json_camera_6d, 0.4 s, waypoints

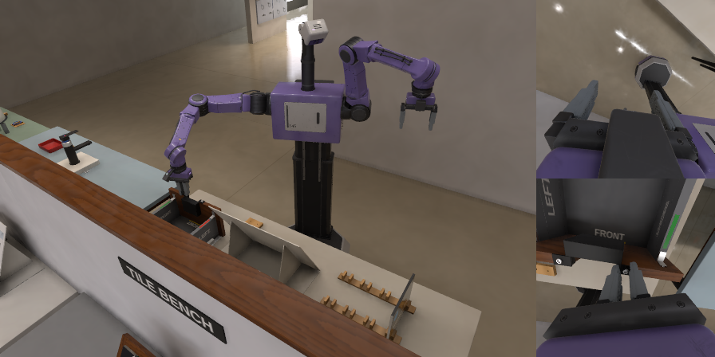R -385 62 1707, 7 83 56, -96 -9 25, 18. L 560 -202 1407, 6 83 56, -96 -10 25, 94. Base. Camera 1157, -6 -83 -56
{"right": {"position": [-0.385, 0.062, 1.707], "rotation": [-0.255, 0.555, -0.792, -0.965, -0.091, 0.247], "gripper": 0.018}, "left": {"position": [0.560, -0.202, 1.407], "rotation": [-0.262, 0.556, -0.789, -0.963, -0.096, 0.252], "gripper": 0.094}, "base": [0.000, 0.000, 0.000]}

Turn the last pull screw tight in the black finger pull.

{"right": {"position": [-0.385, 0.063, 1.707], "rotation": [0.634, 0.397, -0.664, -0.770, 0.398, -0.498], "gripper": 0.018}, "left": {"position": [0.560, -0.202, 1.407], "rotation": [-0.262, 0.555, -0.790, -0.963, -0.096, 0.252], "gripper": 0.094}, "base": [0.000, 0.000, 0.000]}
